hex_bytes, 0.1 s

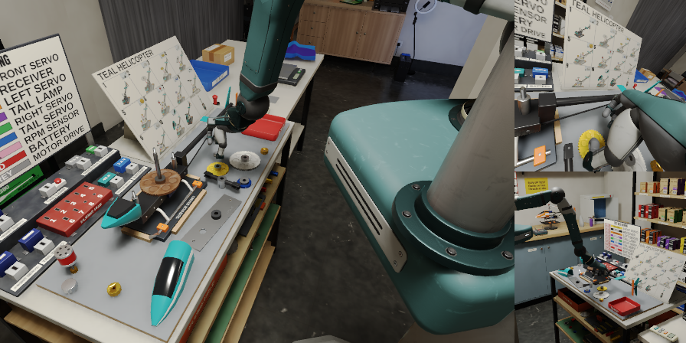R -105 514 722, -26 96 -10, -38 0 93, 29, tips 16 16 107, 16 78 108, 7 43 70. Base. Camera 604, 3 63 78, 100 -5 0

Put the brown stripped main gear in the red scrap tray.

91F79275D8257FB79BAFD800800800800800800800800800800800800
